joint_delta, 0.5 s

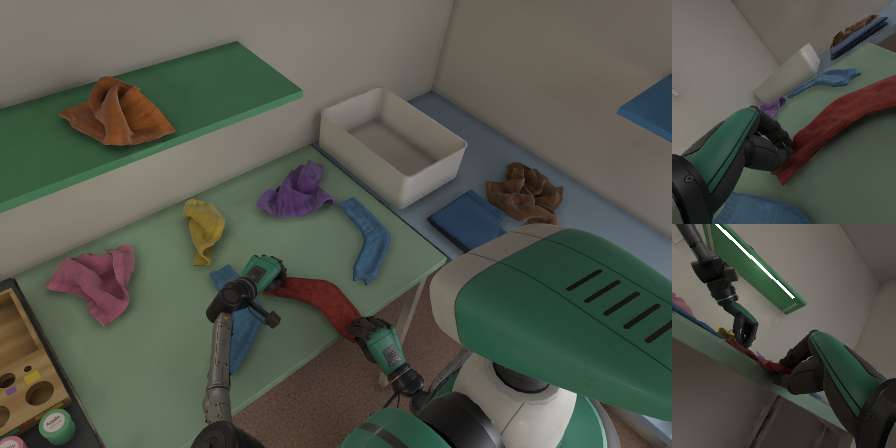R joints 39 36 -102 111 -75 -99 107, 399 -65 11, 90 -6 -42, 42 -2 91, 0, tips 15 36 126, 20 51 126, 4 51 126, -13 47 121, -28 49 109. L joints 61 28 -64 68 -62 36 111, 613 -10 18, 18 -47 -86, -33 80 -51, 0, tips 15 -42 123, 21 -55 126, 4 -53 125, -13 -49 122, -27 -51 109. Torso joints 214. Base. Camera 12 437 1015, 48 -50 -72, -65 -76 9

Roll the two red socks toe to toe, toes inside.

R516541545624671547429500t502521492i499489496m500493497r500500500l500501500 L498497500495501502496501t500503501i500500500m500500499r500500500l500500500 B500500500
